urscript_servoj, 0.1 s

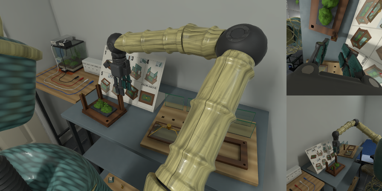R joints 127 19 70 102 -57 -78 0, 649 83 163, 0 0 -100, 96 -28 0, 40. Torso joints 459. Camera -18 -289 660, 75 30 -59, 34 -94 -5
servoj([2.2096, 0.3393, 1.2176, 1.7862, -1.0014, -1.3554, -0.0085])
rq_move(163)
set_torso([0.459])

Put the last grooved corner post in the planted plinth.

servoj([2.2296, 0.4486, 1.2072, 1.8411, -1.0095, -1.3898, -0.0839])
